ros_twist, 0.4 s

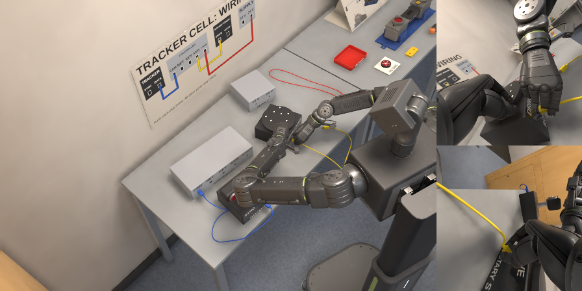R 532 37 43, 46 24 -86, -49 87 -1, 3, tips 13 29 104, 13 52 105, 5 38 53, -9 36 47, -18 35 43. L 557 83 105, 36 -30 -88, -67 58 -47, 0, tips 13 -32 104, 13 -48 105, 6 -36 62, -8 -34 56, -18 -33 50. Base. Camera -468 759 1663, 57 -20 -79, -46 -88 -11

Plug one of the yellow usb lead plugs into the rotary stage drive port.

right_twist: {linear: {x: 0.010, y: 0.006, z: 0.003}, angular: {x: 0.00, y: 0.00, z: 0.00}}
right_gripper: {position: 0.000}
right_thumb: {thumb_x: 0.000, thumb_y: 0.000, thumb_z: 0.000}
right_index: {index_x: 0.000, index_y: 0.000, index_z: 0.000}
right_middle: {middle_x: 0.000, middle_y: 0.000, middle_z: 0.000}
right_ring: {ring_x: 0.000, ring_y: 0.000, ring_z: 0.000}
right_little: {little_x: 0.000, little_y: 0.000, little_z: 0.000}
left_twist: {linear: {x: 0.000, y: -0.001, z: 0.001}, angular: {x: 0.00, y: 0.00, z: 0.00}}
left_gripper: {position: 0.001}
left_thumb: {thumb_x: 0.001, thumb_y: -0.014, thumb_z: -0.005}
left_index: {index_x: 0.002, index_y: 0.015, index_z: -0.004}
left_middle: {middle_x: 0.000, middle_y: 0.000, middle_z: 0.000}
left_ring: {ring_x: 0.000, ring_y: 0.000, ring_z: 0.000}
left_little: {little_x: 0.000, little_y: 0.000, little_z: 0.000}
cmd_vel: {linear: {x: 0.000, y: 0.000}, angular: {z: 0.000}}
